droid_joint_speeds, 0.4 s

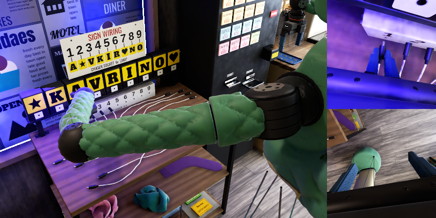R joints 83 82 -70 135 -81 100 -126, 507 -401 366, 0 0 -100, 0 -100 0, 110. L joints 69 58 -85 80 67 -53 33, 918 539 46, 42 3 -91, 7 -100 0, 13. Torso joints 716. Base. Camera -305 800 928, 71 -42 -57, -53 -85 -2

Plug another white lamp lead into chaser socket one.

[0.00, 0.00, 0.00, 0.00, 0.00, 0.00, 0.00, 0.00, 0.00, -0.03, 0.00, -0.04, 0.00, 0.00, -0.01, 1.00, 0.000, 0.000, 0.000, 0.000]
